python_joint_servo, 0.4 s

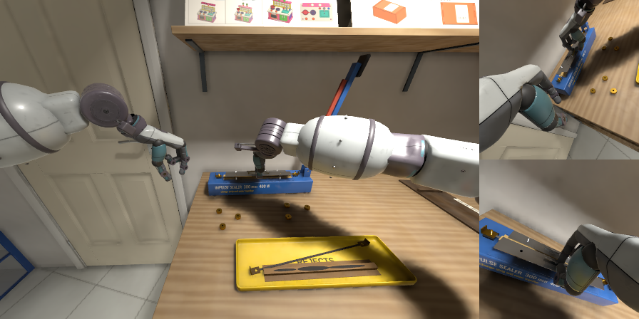R joints 131 24 -93 96 55 -70 71, 849 85 98, 10 3 -99, 98 16 10, 0, tips 24 49 133, 28 68 135, 9 55 78. L joints -28 101 78 121 90 -64 18, 655 339 181, 0 0 -100, -90 43 0, 14, tips 22 -33 153, 23 -82 154, 9 -54 93. Torso joints 289. Base. Head 14 26. Camera 265 22 450, 87 22 -44, 24 -97 0
right.servo_j([2.285, 0.414, -1.623, 1.677, 0.959, -1.226, 1.238])
right.gripper.move(0.000)
right.move_thumb(0.024, 0.049, 0.133)
right.move_index(0.028, 0.068, 0.135)
right.move_middle(0.009, 0.055, 0.078)
left.servo_j([-0.485, 1.765, 1.356, 2.106, 1.579, -1.113, 0.320])
left.gripper.move(0.014)
left.move_thumb(0.022, -0.033, 0.153)
left.move_index(0.023, -0.082, 0.154)
left.move_middle(0.009, -0.054, 0.093)
torso.move(0.289)
base.move(0.000, 0.000, 0.000)
head.move(0.243, 0.453)

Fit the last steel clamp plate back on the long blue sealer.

right.servo_j([2.281, 0.415, -1.624, 1.680, 0.950, -1.223, 1.240])
right.move_thumb(0.027, 0.067, 0.122)
right.move_index(0.032, 0.049, 0.123)
left.gripper.move(0.015)
left.move_index(0.022, -0.082, 0.154)
